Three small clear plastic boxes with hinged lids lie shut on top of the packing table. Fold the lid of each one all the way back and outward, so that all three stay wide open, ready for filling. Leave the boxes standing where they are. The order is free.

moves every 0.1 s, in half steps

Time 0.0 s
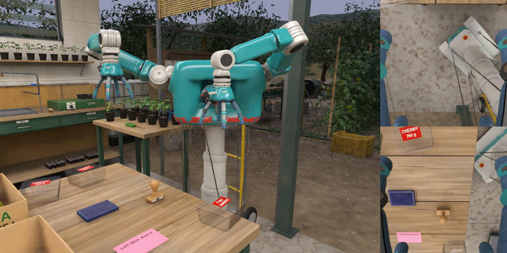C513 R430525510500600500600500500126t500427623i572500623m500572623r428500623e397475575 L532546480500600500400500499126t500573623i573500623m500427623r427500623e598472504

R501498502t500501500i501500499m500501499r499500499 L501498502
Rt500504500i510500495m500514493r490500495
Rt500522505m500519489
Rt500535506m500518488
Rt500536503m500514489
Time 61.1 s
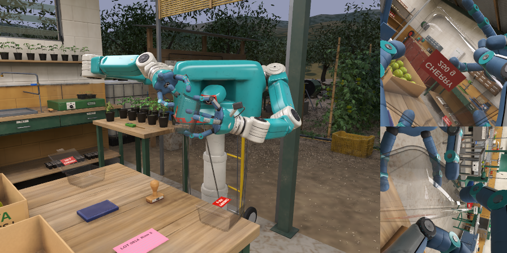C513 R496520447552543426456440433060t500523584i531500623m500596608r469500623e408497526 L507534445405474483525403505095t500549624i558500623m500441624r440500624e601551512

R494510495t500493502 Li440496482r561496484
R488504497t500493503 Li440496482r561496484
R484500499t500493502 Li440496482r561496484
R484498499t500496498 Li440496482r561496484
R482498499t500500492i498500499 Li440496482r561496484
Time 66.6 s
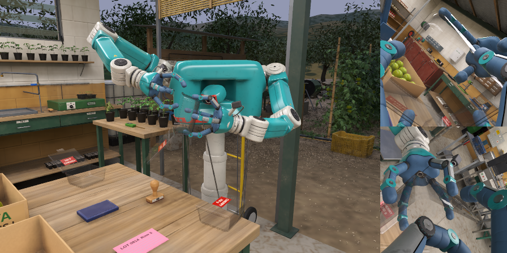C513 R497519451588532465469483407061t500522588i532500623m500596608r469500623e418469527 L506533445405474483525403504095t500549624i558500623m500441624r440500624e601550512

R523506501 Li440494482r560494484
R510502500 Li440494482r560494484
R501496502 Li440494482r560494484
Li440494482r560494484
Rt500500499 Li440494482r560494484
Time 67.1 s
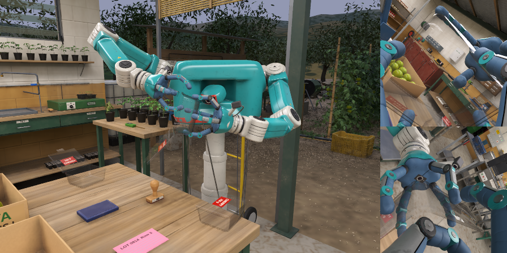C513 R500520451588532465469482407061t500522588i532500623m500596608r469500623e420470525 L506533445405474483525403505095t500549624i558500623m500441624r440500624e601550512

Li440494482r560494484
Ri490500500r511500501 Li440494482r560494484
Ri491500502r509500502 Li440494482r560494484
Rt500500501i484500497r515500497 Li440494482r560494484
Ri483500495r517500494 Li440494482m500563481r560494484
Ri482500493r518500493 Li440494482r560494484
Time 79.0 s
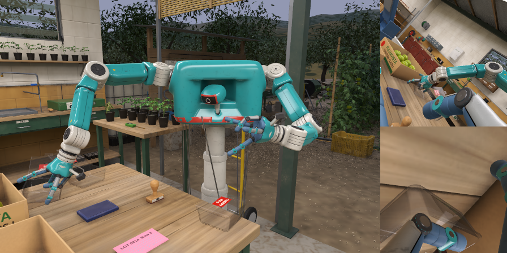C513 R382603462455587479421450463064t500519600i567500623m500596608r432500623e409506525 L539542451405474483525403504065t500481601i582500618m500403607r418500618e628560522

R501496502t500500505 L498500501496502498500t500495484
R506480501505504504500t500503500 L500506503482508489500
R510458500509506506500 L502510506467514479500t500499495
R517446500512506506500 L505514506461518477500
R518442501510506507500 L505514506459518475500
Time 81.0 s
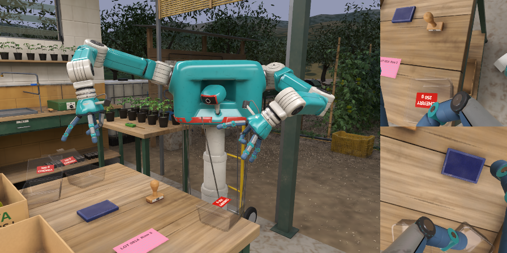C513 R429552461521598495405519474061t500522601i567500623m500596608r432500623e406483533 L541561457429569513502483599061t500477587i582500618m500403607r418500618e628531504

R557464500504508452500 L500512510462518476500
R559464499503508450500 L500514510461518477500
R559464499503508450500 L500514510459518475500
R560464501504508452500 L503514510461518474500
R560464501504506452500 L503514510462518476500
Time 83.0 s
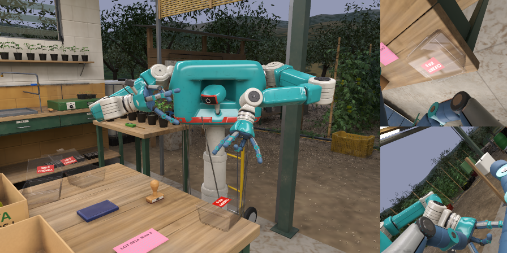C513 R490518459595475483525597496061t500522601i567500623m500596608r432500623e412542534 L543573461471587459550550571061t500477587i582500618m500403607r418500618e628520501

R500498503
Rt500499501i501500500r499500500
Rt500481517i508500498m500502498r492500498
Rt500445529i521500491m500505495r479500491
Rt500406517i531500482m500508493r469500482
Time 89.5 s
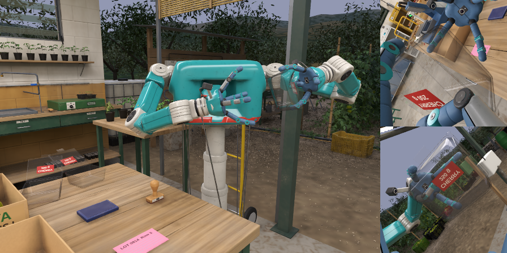C513 R550520449595475483525597496126t500416616i584500616m500584616r416500616e456552513 L581513451411524461464516592061t500477588i560500627m500403607r439500626e668523528

R561492492e550486483
R548488494e541486488
R542486494e536486488
R541486495e535486490
R539486496e535484490
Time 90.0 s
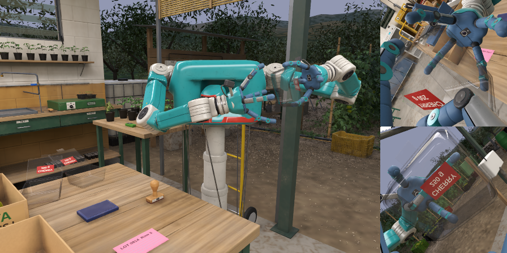C513 R564518446595475483525597496126t500416616i584500616m500584616r416500616e468548509 L581512452411522460463514592061t500477588i560500627m500403607r439500626e669523529

R539486496e533484491
R536488496e534486492
R523490498e521490495
Re506496498
L500496503
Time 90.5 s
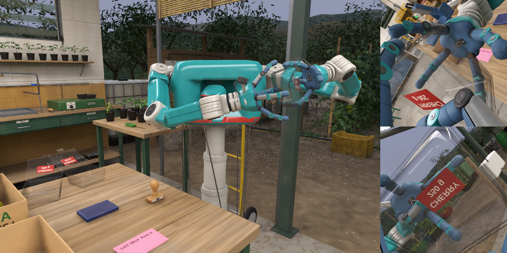C513 R572516445595475483525597496126t500416616i584500616m500584616r416500616e474545508 L582512451411522461463514592061t500477588i560500627m500403607r439500626e668523529

hold
hold
hold
Rt500506504i494500504m500494504r506500504
hold
Rt500506504i494500504m500494504r506500504
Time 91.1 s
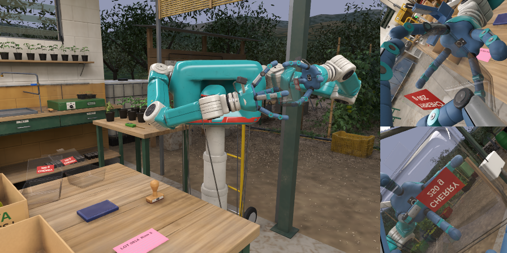C513 R571516445595475483525597496126t500418618i582500618m500582618r418500618e474545508 L581512452411522461463514592061t500477588i560500627m500403607r439500626e669523529

Rt500504503i493500504m500494504r507500504
Rt500504502i493500503m500494503r507500503
Rt500504502i493500503m500492503r507500503
Rt500504501i494500501m500492501r506500501
Ri494500501m500495501r506500501
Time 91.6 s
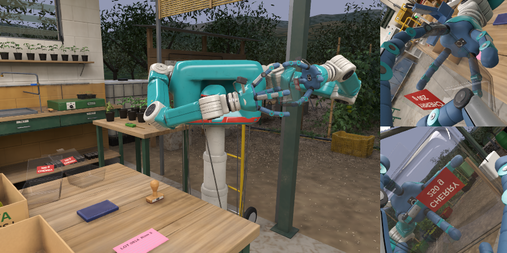C513 R571516445595475483525597496126t500425622i572500623m500572623r428500623e474545508 L582512452411522460463514592061t500477588i560500627m500403607r439500626e669523529

Rt500503501i495500500m500495500r505500500
Rt500503501i495500500m500495500r505500500
Rt500506501i496500500r504500500
Rt500505500i496500500m500496500r504500500
Rt500504500i496500500m500496500r504500500
Rt500504500i496500500m500496500r504500500
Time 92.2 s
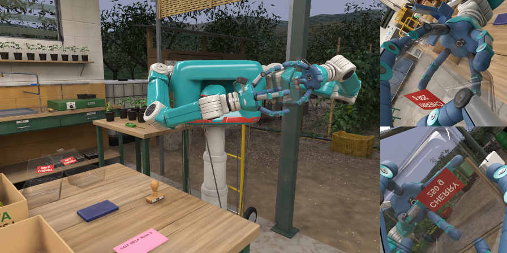C513 R571516445595475483525597496114t500434624i563500623m500562623r438500623e474545508 L582512452411522461463514592061t500477588i560500627m500403607r439500626e669523529

Rt500504500i501500500m500496500r504500500
Rt500504500m500496500r499500500
Rt500499500m500496500
Rm500496500
Rm500496500
Rm500496500
Rm500495500
Rm500495500
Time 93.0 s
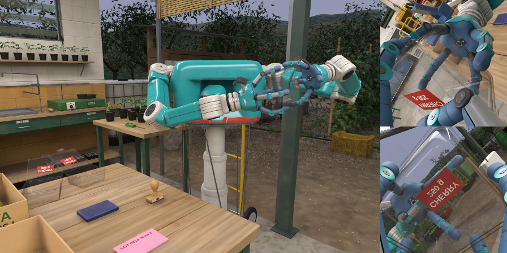C513 R571516445595475483525597496105t500434623i564500623m500553623r437500623e474545508 L582512452411522460463514592061t500477588i560500627m500403607r439500626e669523529

Rm500495500
Rm500495500
Rm500495500
Rt500509501i490500502m500491500r510500502
Rt500527500i465500500m500469493r534500499
Rt500542496i444500490m500451481r555500489
Rt500546494i438500485m500446475r560500484
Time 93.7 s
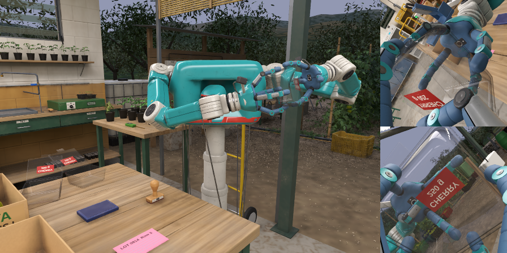C513 R571516445595475483525597496096t500438623i561500624m500547623r441500624e474545508 L582512452411522461463514592061t500477588i560500627m500403607r439500626e669523529

Ri439500485m500446475
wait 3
Lt500500502i504500500r496500500
Li502500501r498500501
Li500500502r500500502
Li499500502r501500502
Li501500500r500500501
L500498503i506500498r497500500
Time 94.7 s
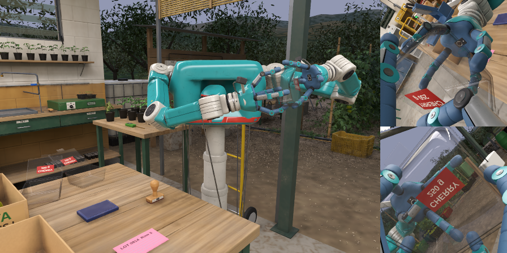C513 R571516445595475483525597496096t500438623i561500624m500547623r441500624e474545508 L582512452411522460463514592061t500477590i567500627m500403607r433500626e669523529

hold
Ri440501485r559501484
Ri440501485r559501484 Li506500497r493500497
Ri440502485r559502484 Lt500500499i508500496r489500494
Ri440502485r559502484 Li504500498
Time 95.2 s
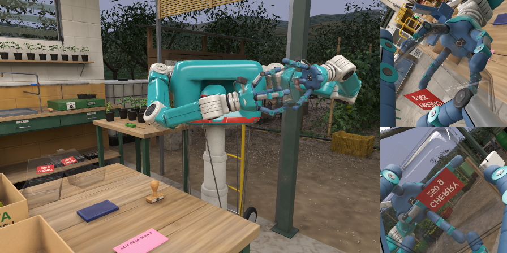C513 R571516445595475483525597496096t500438623i561500624m500547623r441500624e474545508 L582512452411522461463514592061t500477590i573500624m500403607r427500624e669523529

Ri440502485r559502484 Lt500500498r497500498
Ri440502485r559502484 L504496502i502500499r502500501
Ri440502485r559502484 L524488502500498500500i502500498
Ri440502485r559502484 L544480502500496500500i503500498r503500501
Ri440502485r559502484 L549476506497490500500i504500497
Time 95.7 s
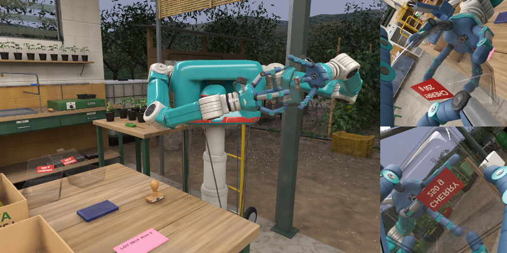C513 R571516445595475483525597496096t500438623i561500624m500547623r441500624e474545508 L586510451411522459462514591061t500477588i577500622m500403607r423500622e670522531

Ri440502485r559502484 L544472510494480499500i507500496
Ri440502485r559502484 L534468512490474497500t500500499
Ri440503485r559502484 L523464515488472491500
Ri440503485r559503484 L509464513487476482500i502500498
Ri440503485r559503484 L498462507486482471500t500500499
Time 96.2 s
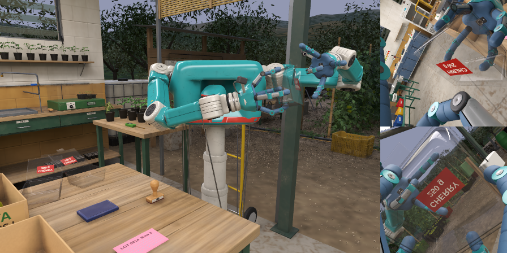C513 R571516445595475483525597496096t500438623i561500624m500547623r441500624e474545508 L595503453423522441445523580061t500477587i582500619m500403607r425500622e678509541

R498498501i440503485r559503484 L490464500486488463500i501500499
Ri440503485r559503484 L487462499486490461500i504500498
Ri440503485r559503484 L486464498488490459500
Ri440503485r559503484 L484466499489492461500
Ri440503485r559503484 L474476499490494470500i502500498
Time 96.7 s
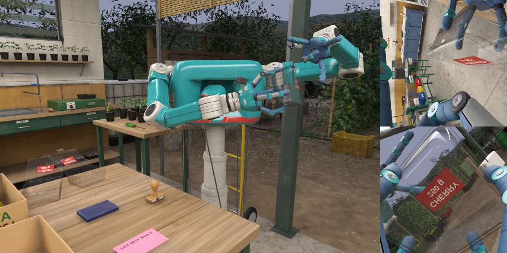C513 R571516445595475483525597496096t500438623i561500624m500547623r441500624e474545508 L592493453442539429452554569061t500477587i582500620m500403607r424500622e675496536

Ri440503485r559503484 L464486499493496480500
Ri440503485r559503484 L454498499496496488500
Ri440504485r559504484 L452506498i504500498
Ri440504485r559504484 L468506501
Ri440504485r559504484 L490500503
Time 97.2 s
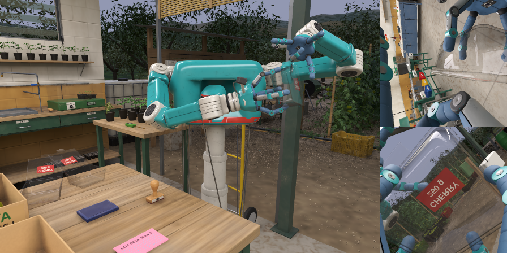C513 R571516445595475483525597496096t500438623i561500624m500547623r441500624e474545508 L582493452448543426456561566061t500477587i581500620m500403607r424500622e668494526

Ri440504485r559504484 Li502500499
Ri440504485r559504484 Li501500499
Ri440504485r559504484 Li502500498r504500500
Ri440504485r558504484 Li503500498r508500502
Ri440504485r558504484 Li495500503r522500506
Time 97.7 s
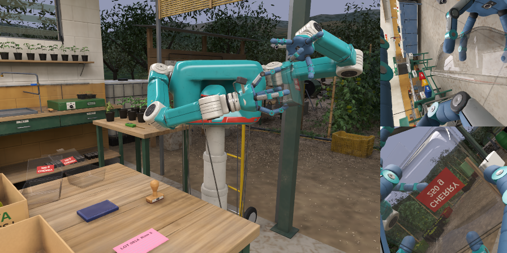C513 R571516445595475483525597496096t500438623i561500624m500547623r441500624e474545508 L581493452448543426456561566061t500477587i581500620m500403607r428500623e668494526

Ri440504485r558504484 Li485500507r522500505
Ri440504485r558504484 Li485500507r522500504
Rt500544494i440504485r558504484 Li487500505r516500501
Ri440504485r558504484 Li491500503r512500499
Ri440504485r558504484 Li493500502r509500499
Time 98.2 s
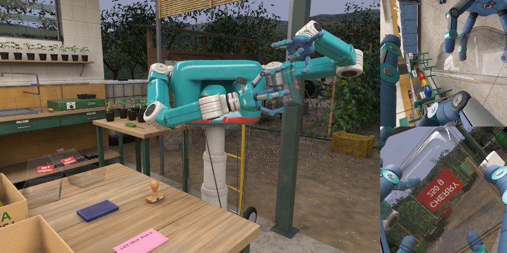C513 R571516445595475483525597496096t500438623i561500624m500547623r441500624e474545508 L582493452448543426456561566061t500477586i565500627m500403607r454500628e668494526

Ri440504485m500446474r558504484 Lt500500502i493500501r507500498
Ri440505485r558504484 Li494500501r507500498
Ri440505485r558505484 Lt500500501i494500500r506500497
Ri440505485r558505484 Li494500500r506500497
Ri440505485r558505484 Li494500500
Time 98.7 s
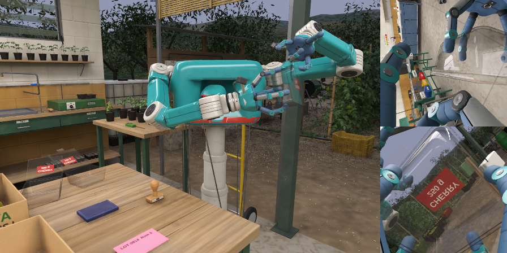C513 R571516445595475483525597496096t500438623i561500624m500547623r441500624e474545508 L582493452448543426456561566061t500477588i554500629m500403607r467500624e668494526

Ri440505485m500445474r558505484 Li493500500
Ri440505485r558505484 Li493500500
Ri441505485r558505484 L496504498i493500499
Ri441505485r558505484 L490518490i494500499
Ri441505485r558505484 L489528485i494500498
Ri441505485r558505484 L494526485i494500498
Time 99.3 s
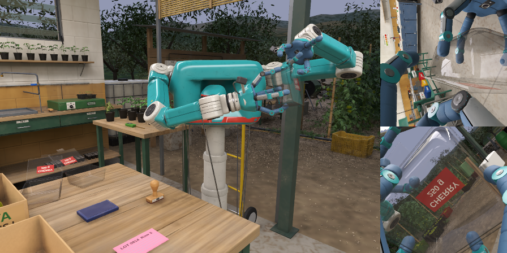C513 R571516445595475483525597496096t500438623i561500624m500547623r441500624e474545508 L580497449448542426456561566060t500477587i542500628m500403607r469500623e667497525

Ri441505485r558505484 L498522487t500501500i494500498
Ri441505485r558505484 L501522487t500503498i494500498
Ri441505485r558505484 L503516490t500505500i494500497
R504494502500500500500i441505485r558505484 L508510494t500506501i495500497
Ri441505485r558505484 L512504496t500506502
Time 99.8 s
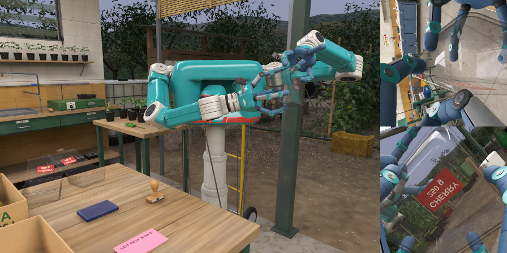C513 R571516445595474484525597496096t500438623i561500624m500547623r441500624e474545508 L581502446448543426456561566064t500480585i533500624m500403607r469500623e667500524

Ri441505485r558505484 L516500498t500505500i498500499
Ri441505485m500445473r558505484 L519498499t500503497i496500499
Ri441505485r558505484 L519496499t500499492i492500498
Ri441506485m500445474r558505484 L522496496t500496494i488500498
Rt500543494i441506485r558505484 L525496497t500494500i483500496
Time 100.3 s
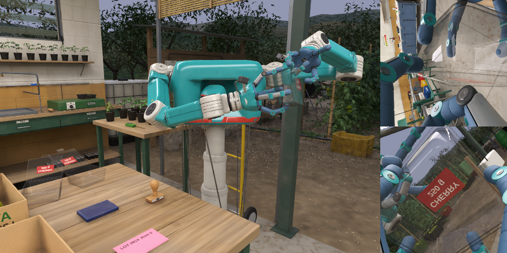C513 R572516445596476483524597496096t500438623i561500624m500547623r441500624e475544507 L584503445448543426456561566067t500484581i537500624m500403607r469500623e668500526

Ri441506485m500446475r558506484 L534496495t500495504i481500495
R496498505t500543495i441506485m500445473r558506484 L532500496t500497506i493500499
Ri441506485r558506484 L539504496t500499505i502500501
Ri441506485r558506484 L548512494t500500504i510500503
Ri441506485r558506484 L556522491t500500503i511500503
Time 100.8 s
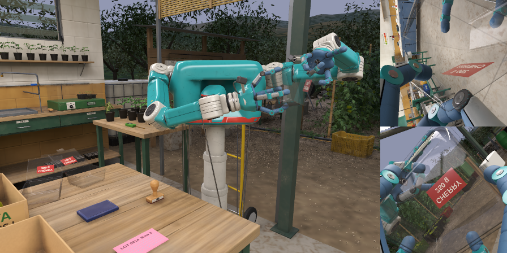C513 R571516445595475483525597496096t500438623i561500624m500547623r441500624e474545508 L595504443448543426456561566062t500478586i527500622m500403607r469500623e673500532

Ri441506485r558506484 L565532490i506500501
Ri441506485m500444473r558506484 L566542491i501500500
Ri441506485r558506484 L563552491t500500499
Ri441506485m500445473r558506484 L551560492e515512527
Ri441506485m500445474r558506484 L540568493e510520517
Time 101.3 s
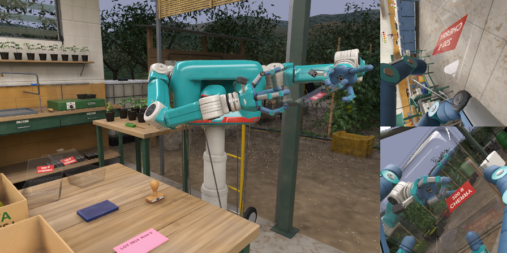C513 R571516445595475483525597496096t500438623i561500624m500547623r441500624e474545508 L611516440448542426456561566062t500478588i533500624m500403607r469500623e678503541

Ri441506485r558506484 L528576497e505528511
Ri441506485r558506484 L514580499
Ri441506485r558506484 L500576503t500500501
Ri441506485r558506484 L488568504
Ri441506485r558506484 L482554506
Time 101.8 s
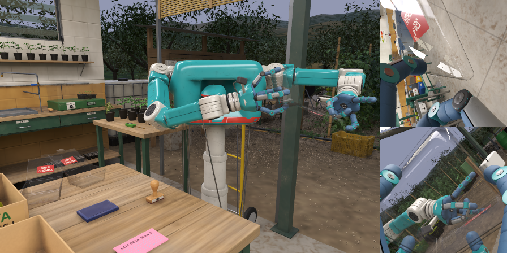C513 R571516445595475483525597496096t500438623i561500624m500547623r441500624e474545508 L615537440448542426456561566062t500478588i532500624m500403607r469500623e679512542

Ri441506485r558506484 L480542507
Ri441506485r558506484 L479532505
Ri441506485r558506484 L479528505
Ri441506485r558506484 L484518505
Ri441507485m501446475r558506484 L491508504i499500499
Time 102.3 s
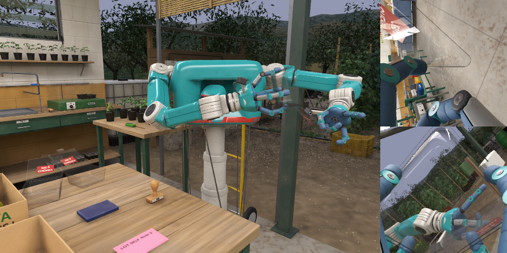C513 R571516445595475483525597496096t500438623i561500624m500547623r441500624e474545508 L610548440448542426456561566062t500478588i532500624m500403607r469500623e677518540

Ri441507485r558506484 Lt500500499i499500499
Ri441507485r558507484 Li498500499
Ri441507485r558507484
Ri441507485r558507484 L508488504i499500501
Rt500542495i441507485r558507484 L520468507i500500502
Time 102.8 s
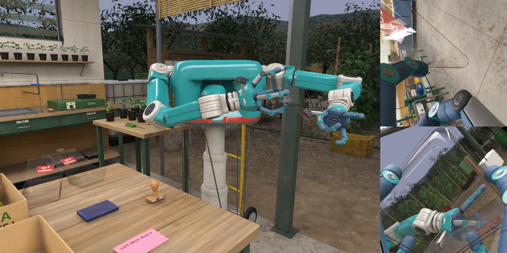C513 R571516445596476483524597496096t500438623i561500624m500547623r441500624e474544507 L610548441448543426456561566062t500478587i530500622m500403607r469500623e677518541

Ri441507485m500444473r558507484 L524448509501502502500t500500501i502500502
Ri441507485r558507484 L518438511504504505500i501500500
Ri441507485r557507484 L501430514507506510500
Ri441507485m501445474r557507484 L480424520511510515500
Ri441507485r557507484 L467418522513512518500
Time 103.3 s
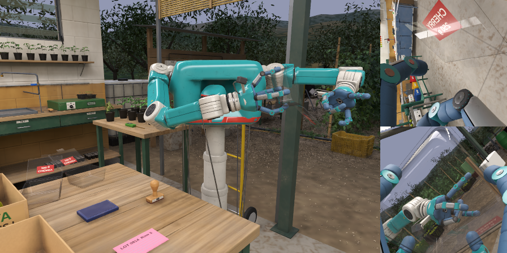C513 R571516445595475483525597496096t500438623i561500624m500547623r441500624e474545508 L612532444442542430455554571062t500478588i531500623m500403607r469500623e679508544

Ri441507485r557507484 L461418524513512521500
Ri441507485r557507484 L461418524513514521500
Ri442507485r557507484 L459420522514514519500t500500499
Ri442507485r557507484 L457424519514514519500
Ri442507485r557507484 L453432517514518519500
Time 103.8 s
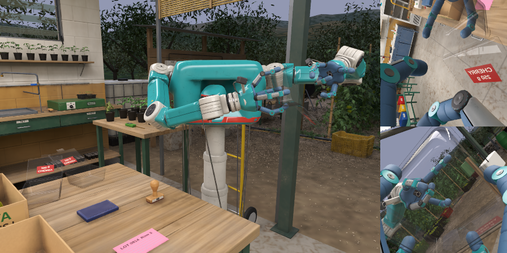C513 R571516445595474483525597496096t500438623i561500624m500547623r441500624e474545508 L601512449428539443455537581062t500478588i531500623m500403607r469500623e677505539

Ri442507485r557507484 L449444512513520518500
Ri442507485r557507484 L446452507513522518500
Ri442507485r557507484 L448460503513520515500t500500501
Ri442507485r557507484 L452474503510516510500
Ri442507485r557507484 L460488502505510506500e482498476
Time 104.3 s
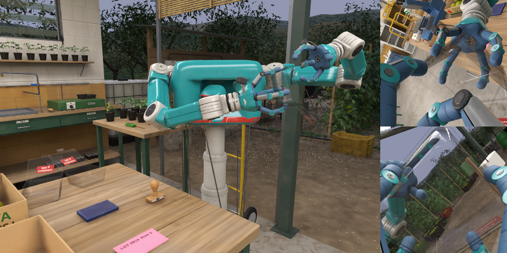C513 R571516445595474483525597496096t500438623i561500624m500547623r441500624e474545508 L586499452413532463468519593062t500478588i531500623m500403607r469500623e670507528

Ri442507485r557507484e499502498 L466500500e487498482
Ri442508485r557507484 L467504499
Ri442508485r557507484 L468508501
Ri442508485r557508484 L476508501
Ri442508485r557508484 Lt500500499
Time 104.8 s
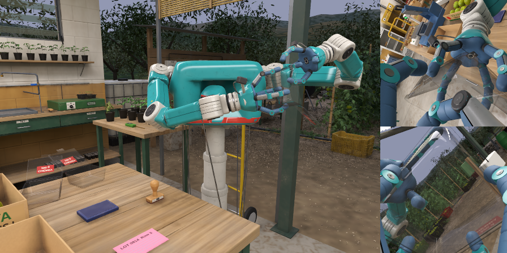C513 R571516445595474483525597496096t500438623i561500624m500547623r441500624e474545508 L577501451412531465469518593062t500478588i531500623m500403607r469500623e667508524

Rt500542496i442508486r557508485
Ri442508486r557508485
Ri442508485r557508484
Ri442508485r557508484
Ri442508485r557508484 Lt500500501i492500500r509500500
Ri442508486r557508485 Li491500502r509500502
Ri442508486r557508485 Li485500497r515500497
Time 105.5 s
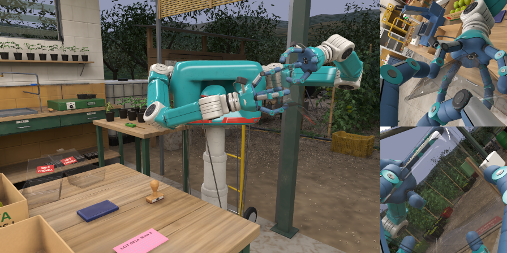C513 R571516445595475483525597496096t500438623i561500624m500547623r441500624e474545508 L577501451412531465469518593062t500478588i527500624m500403607r474500624e666508524

Ri442508486r557508485 Li483500495r517500495
Ri442508486r557508485 Li482500493r517500493
Ri442508486r557508485 Li485500494r515500494
Ri442508486r557508485 Li486500494r514500494
Ri442508485m501445474r557508484 Lt500500499i485500492r513500494
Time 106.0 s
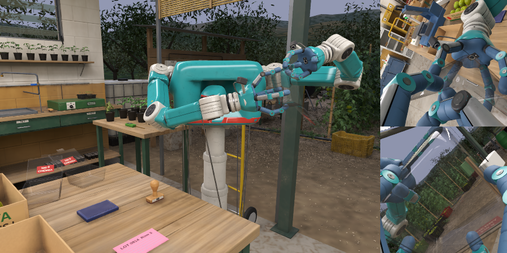C513 R571516445595475483525597496096t500438623i561500624m500547623r441500624e474545508 L577500451412531465469518593062t500478588i509500619m500403607r495500617e666508524

Ri442508486r557508485 Li485500490r513500493
Ri442508486r557508485 Li484500488r514500491
Ri442508486r557508485 Lr513500491
Ri442508486r557508485
Ri442508486m501445475r557508485
Rt500532499i453503493m501456485r546503492 Lt500500501
Rt500511501i484503501m500483498r516503501
Rt500499500i501500500m500501500r499500500
Rt500498500i502500500m500502500r498500500
Rt500497500i503500500m500503500r497500500
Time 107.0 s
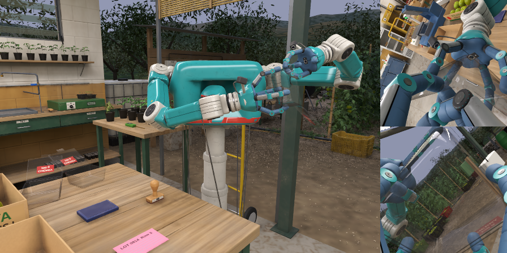C513 R571516445595475483525597496101t500436623i563500623m500550623r439500624e474545507 L577501451412531465469518593061t500478588i509500619m500403607r498500617e666508524

Rt500496500i503500501m500503501r497500501
Rt500491500i512500499m500520500r488500499
Rt500487497i519500492m500532494r480500493
Rt500482492i525500486m500533489r475500487
Rt500484490m500521489r481500488
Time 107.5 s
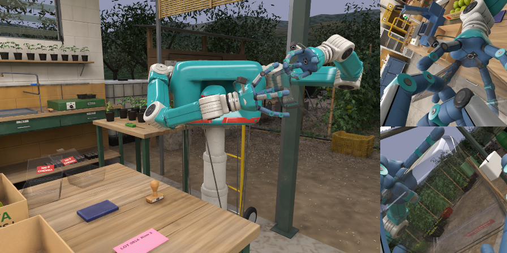C513 R571515445595474483525597496126t500424621i578500620m500575622r424500621e474545508 L577501451412531465469518593061t500478588i508500619m500403607r498500617e666508524

Ri510500493m500509493r490500493
Ri500500499m500503497r498500498
Rt500500499i497500502r501500501
Rr501500501
Ri499500501
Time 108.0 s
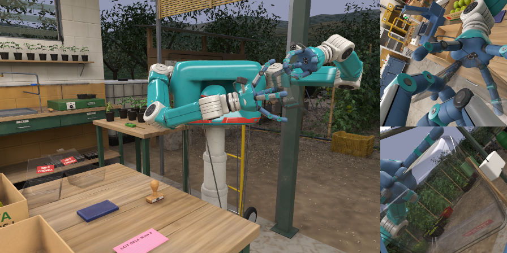C513 R571516445595474483525597496126t500412613i589500613m500588613r412500613e474545508 L577501451412531465469518593061t500478588i508500619m500403607r498500617e666508524

hold
hold
R497498502
R495498504
R490500503
R484502505
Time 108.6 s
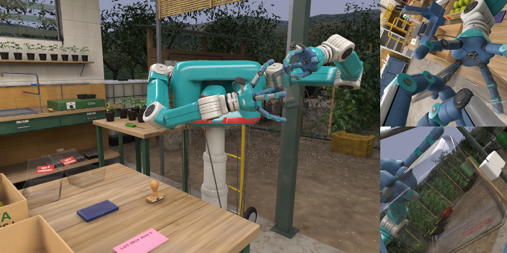C513 R570516445595474483525597496126t500412613i588500613m500588613r412500613e473546508 L577501451412531465469518593062t500478588i508500619m500403607r498500617e666508524

R472504509
R460508510 L504496502
R447512512 L522490499
R436514515 L538488494
R427516516 L529500496496502495500
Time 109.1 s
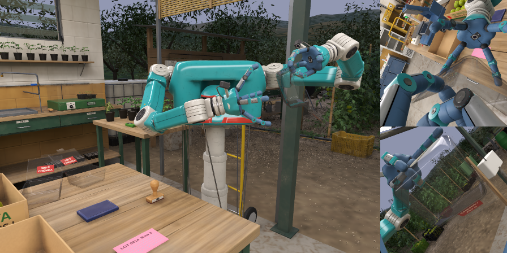C513 R560519447595475483525597496126t500412613i588500613m500588613r412500613e463551511 L580500450412531465469518593062t500478588i508500619m500403607r498500617e667508525

R419518518 L509518498493504488500
R413520517 L476540501486508478500
R411518518e438516533 L448560503481510471500
R409504518e434506531 L436570505482512469500
R404488518 L435574506481512467500
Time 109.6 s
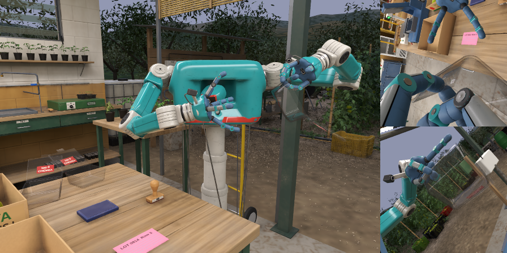C513 R534524451595475483525597496126t500412613i588500613m500588613r412500613e445555519 L574513450417545467482535592061t500478588i508500619m500403607r498500617e664508521

R404484521 L433574507480512465500
R404482521 L435572506481510467500
R404482518 L435574506481510467500
R404482518 L433574507479512468500
R403482519 L433572507479512468500
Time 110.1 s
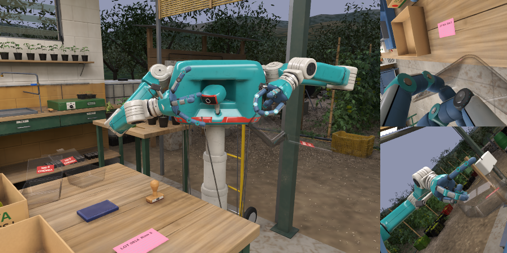C513 R508520456595475483525597496126t500412613i588500613m500588613r412500613e428555528 L556535451431563465506554584062t500478588i508500619m500403607r498500617e652509511

R407484519e463500534 L435574506481512467500
R426486514e477504527 L435574506480512465500
R450490510 L435574506480510465500
R475494506 L435574506479510468500
L435574506480512470500
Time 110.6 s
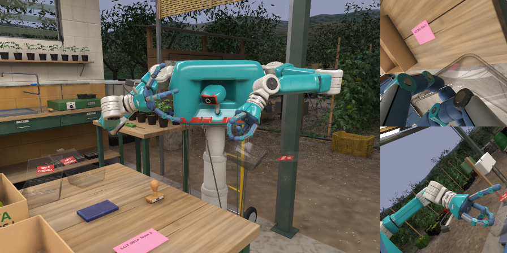C513 R490518459595475483525597496126t500412613i588500613m500588613r412500613e421554534 L538556451449575459533562571062t500478588i508500619m500403607r498500617e632512501

L439574505485512469500
L446572500487508472500
L457570492496504478500
L471570487505502484500
R501496502 L480568483509500488500
